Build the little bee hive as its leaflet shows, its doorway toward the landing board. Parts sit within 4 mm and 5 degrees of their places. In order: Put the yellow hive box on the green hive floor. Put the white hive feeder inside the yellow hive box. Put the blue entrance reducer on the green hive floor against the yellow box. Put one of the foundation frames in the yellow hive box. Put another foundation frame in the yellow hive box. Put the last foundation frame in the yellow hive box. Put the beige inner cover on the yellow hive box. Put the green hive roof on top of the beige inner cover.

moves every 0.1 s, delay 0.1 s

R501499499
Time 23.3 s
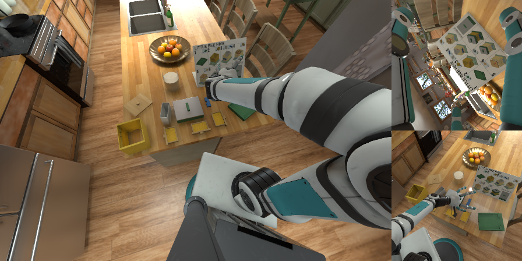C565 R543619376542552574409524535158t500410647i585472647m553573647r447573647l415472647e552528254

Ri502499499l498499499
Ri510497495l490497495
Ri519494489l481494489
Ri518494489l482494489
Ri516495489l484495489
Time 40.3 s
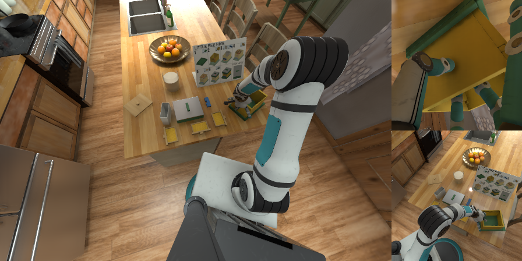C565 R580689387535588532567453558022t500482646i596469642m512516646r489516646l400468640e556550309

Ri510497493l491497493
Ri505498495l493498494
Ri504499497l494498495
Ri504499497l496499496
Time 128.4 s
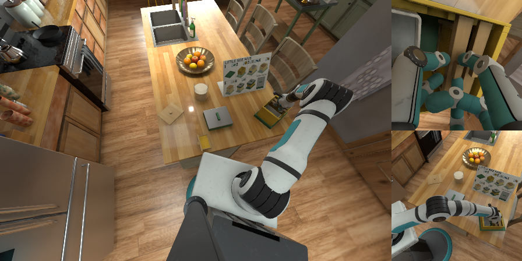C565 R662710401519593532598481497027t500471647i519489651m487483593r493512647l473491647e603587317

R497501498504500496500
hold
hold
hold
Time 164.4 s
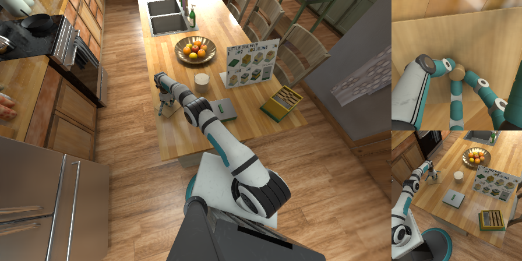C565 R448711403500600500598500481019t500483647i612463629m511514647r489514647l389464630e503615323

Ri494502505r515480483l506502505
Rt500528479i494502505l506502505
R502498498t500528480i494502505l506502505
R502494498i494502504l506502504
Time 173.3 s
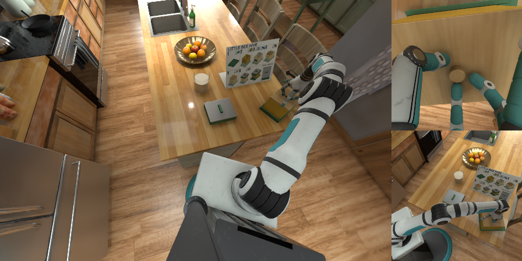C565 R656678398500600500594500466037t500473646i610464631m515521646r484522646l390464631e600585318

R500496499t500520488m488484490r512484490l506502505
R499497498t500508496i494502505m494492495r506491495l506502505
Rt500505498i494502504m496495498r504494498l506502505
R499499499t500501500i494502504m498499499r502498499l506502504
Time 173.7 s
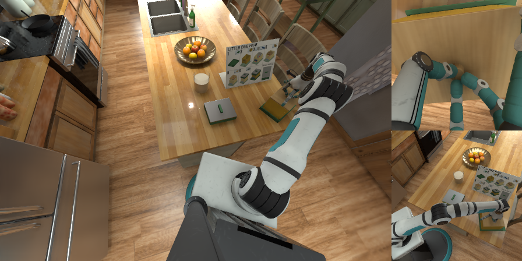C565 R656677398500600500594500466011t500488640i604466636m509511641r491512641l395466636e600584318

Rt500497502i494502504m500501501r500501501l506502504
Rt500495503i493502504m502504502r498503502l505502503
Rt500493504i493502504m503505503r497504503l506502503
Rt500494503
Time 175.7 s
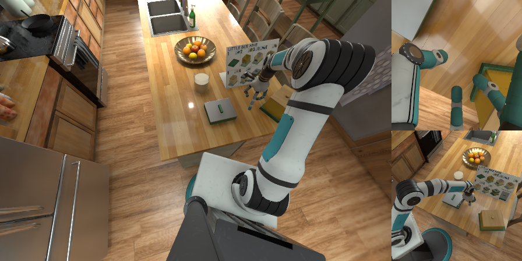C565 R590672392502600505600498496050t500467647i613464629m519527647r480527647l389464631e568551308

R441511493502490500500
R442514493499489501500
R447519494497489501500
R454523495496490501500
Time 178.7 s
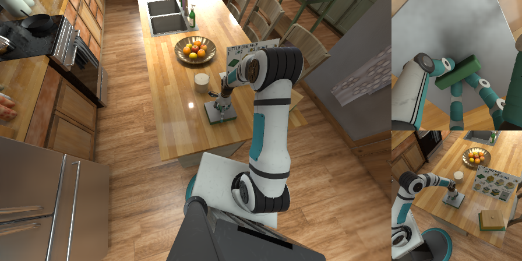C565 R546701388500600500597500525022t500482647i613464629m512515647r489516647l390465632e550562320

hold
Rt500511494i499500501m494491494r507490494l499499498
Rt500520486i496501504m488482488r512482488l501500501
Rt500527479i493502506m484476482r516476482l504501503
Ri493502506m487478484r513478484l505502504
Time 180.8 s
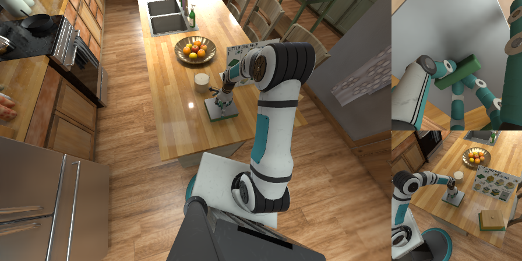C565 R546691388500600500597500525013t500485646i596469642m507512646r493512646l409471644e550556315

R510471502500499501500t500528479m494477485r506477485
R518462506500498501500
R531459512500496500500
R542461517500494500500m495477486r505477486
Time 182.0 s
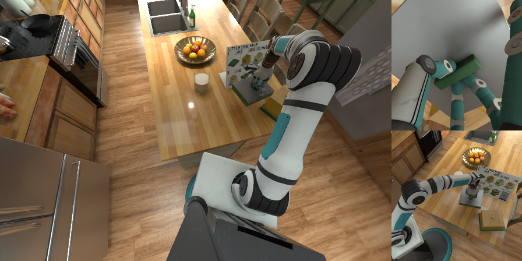C565 R597660404499600500588501548013t500485646i596469642m507512645r493512646l411471645e571556313

R562493499501493500500m498477487r503477487
R562495496501492500500
R562496493501492500500
R561497491500493499500
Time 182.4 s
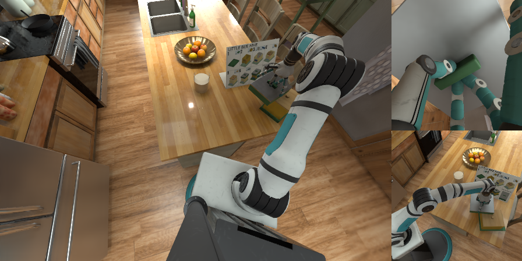C565 R624657404499600501582501558013t500485646i596469642m508512646r493512646l411471645e584564315

R557498489500495499500
R550499488500497500500m499477487r502477487
R539503489500498500500
R527508491
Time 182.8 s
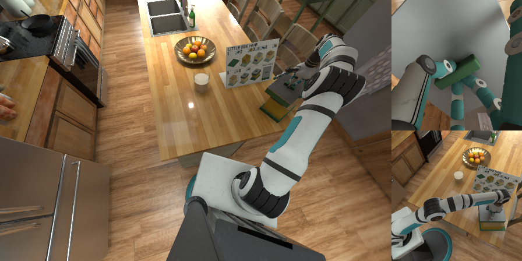C565 R650657400498600501577501564013t500485646i596469642m508512646r493512646l411471645e596575315

R514511495m500477488r501477488
R504511498501500499500
R499508499
R498503498
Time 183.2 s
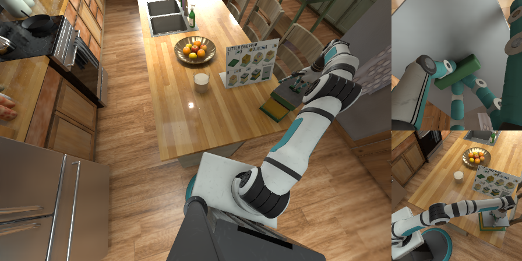C565 R657663398498600501576500565013t500485646i596469642m508512646r493512646l411471645e600580316

R499500499t500529477m500477488r500477488
hold
hold
hold
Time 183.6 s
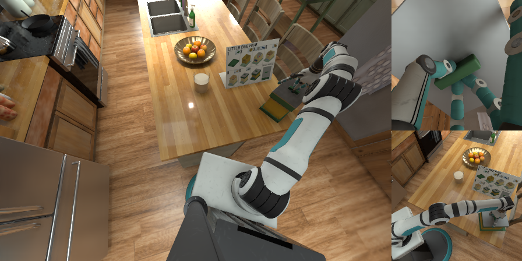C565 R657664398499600501576500565013t500485646i596469642m508512646r492512646l411471645e600580316

Rm501477488r499477488
R499498498
R498498498
Rm502477489r498477488
hold
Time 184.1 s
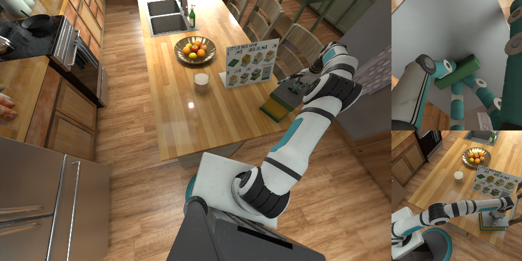C565 R657664398499600501576500565013t500484646i596469642m508512646r492512646l411471645e600580316

hold
R496497499499500498500
R493497499499500496500
R492497499500500496500
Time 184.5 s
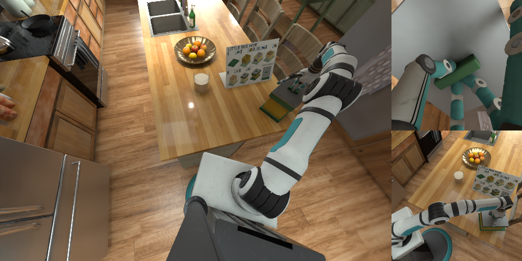C565 R656664398501600501576499565013t500484646i596469642m508512646r492512646l411471645e599579316

R494498499500500497500t500530477m503477489r497477489
R496500500499500497500
R498504499
R501503499500500499500
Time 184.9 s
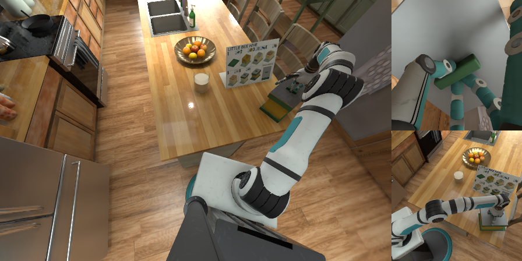C565 R654664399506600500576496565013t500484646i596469642m508512646r492512646l411471645e596576316

R503501498
R504499498t500530476m504477489r496477489
R504499498
R503501498500500501500
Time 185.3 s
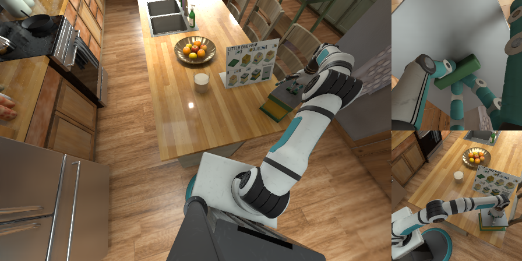C565 R656666398506600500576495565013t500484646i596469642m508512646r492512646l411471645e597577316

R501504498500500502500
R501507498501500503500
R501510498501500504500m505477489r495477489
R501510499501500503500
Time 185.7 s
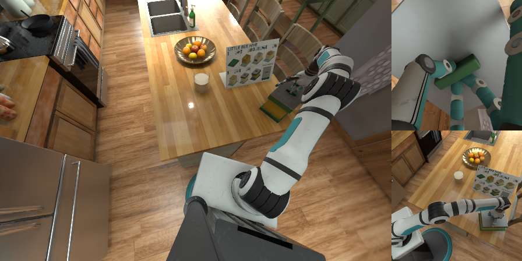C565 R657669398503600501576498565013t500484646i596469642m508511646r492512646l411471645e598579316

R500508499
R499503499500500501500
R499499498
hold
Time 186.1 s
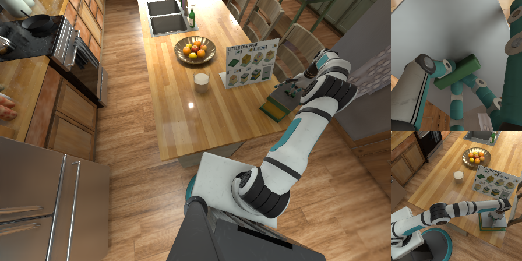C565 R657672398500600501576499565013t500484646i596469642m508511646r492511646l411471645e600582317

Rm506477489
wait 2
R499500499t500517490m503488496r497488496
Rt500501500m499500500r500499500
Rt500499500m500501500r500501500
Rm501500500r499501500
Rt500500499m502500499
Rt500499499i501500499m502501499r498501499l498499499
Rt500496499m504503499r496503499
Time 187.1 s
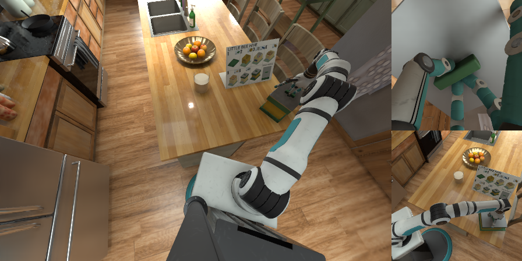C565 R657672398500600501576500565018t500482646i596469642m509513646r491514646l411471645e600583317

Rm504503500
R500499498t500497500m503502500r497502500
Rt500499501m501501501r499501501
Rm499500500
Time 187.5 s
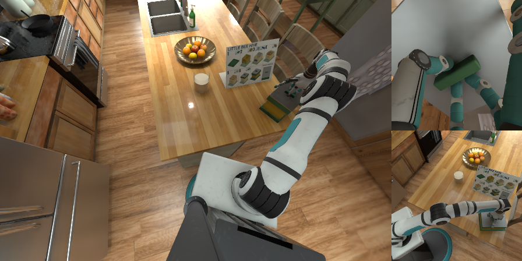C565 R657673398500600501576500565025t500478645i597469641m512516646r488516645l409471644e600583317

Rt500501500r501500500
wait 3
R499493499t500497500i505498497m502502500r498502500l494498497
R499486499t500492501i510497493m504506501r496506501l488496493
R499475498502500499500t500489501i511496492m506509501r493508501l487496492
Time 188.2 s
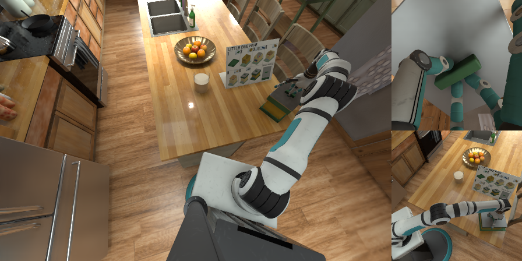C565 R657672398500600501576500565025t500479646i598468641m512516646r488517646l408470644e600582317

R498467496504500498500t500488501i508497493m507510501r492510501l488496492
R496465494506500495500t500489500i507497494m508510500r492510500l490497493
R495468492508500493500t500489500m508510500r493511500l492497494
R492470489510500493500t500491500m506508500r494509500l494498495
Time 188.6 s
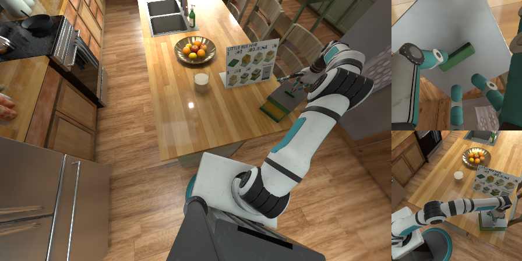C565 R656659397504600507576493565050t500465647i608465634m519526647r481526647l394465634e596571312

R491473486510500493500t500495500i503499497
R489476484510500493500m502503500
R487479482510500493500r499501500
R486483479509500493500i503500497
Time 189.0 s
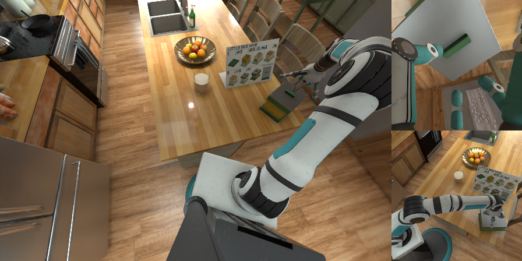C565 R653647392515596522574474562069t500457647i611464631m525534647r475535647l388464630e588552300

R485487478509500494500i503499497
R484491478509500494500
R485493478508500494500i502499498
R487495480506500496500i503499497
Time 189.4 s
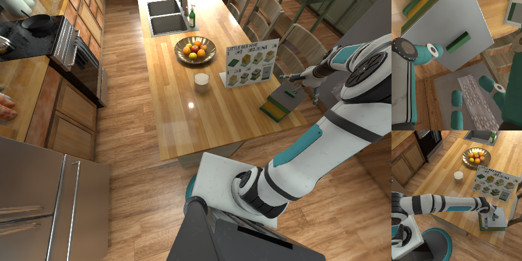C565 R647641384525590536570458557070t500457647i611464631m525535647r475535647l388463630e578540287

R489497483503500498500
R492499487501500499500
R494500491
R497499495
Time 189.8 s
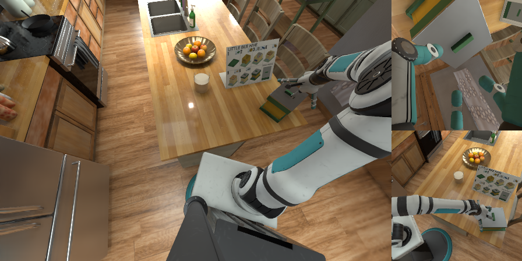C565 R642640377529586541568451555070t500457647i611464630m525535647r475535647l388463630e573535279

hold
R500499498
hold
hold
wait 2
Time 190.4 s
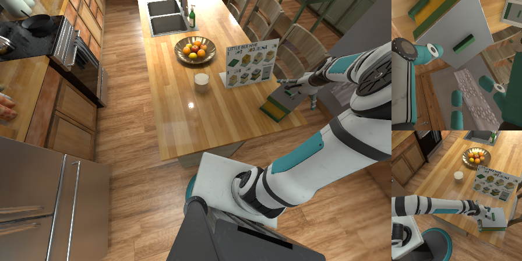C565 R641640376529587541568451555070t500457647i611464630m525535647r475535647l388463630e572534278

hold
R501499499
hold
hold
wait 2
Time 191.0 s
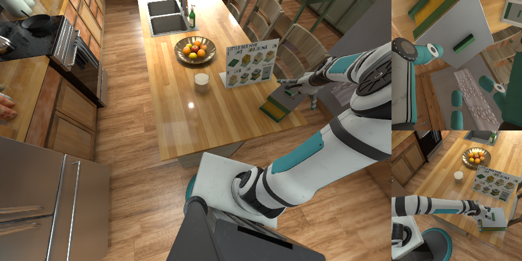C565 R641640376529587541568451555070t500457647i611464630m525535647r475535647l388463630e572534278

hold
hold
hold
hold
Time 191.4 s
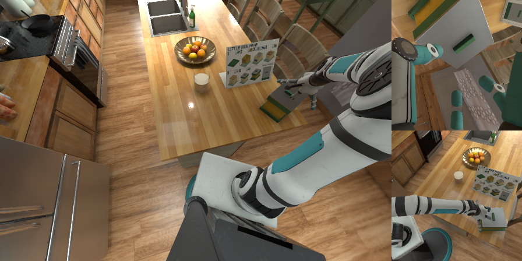C565 R641640376529587541568451555070t500457647i611464630m525535647r475535647l388463630e572534278

hold
hold
hold
hold
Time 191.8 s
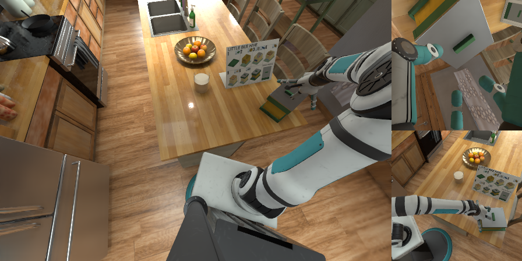C565 R641640376529587541568451555070t500457647i611464630m525535647r475535647l388463630e572534278

done
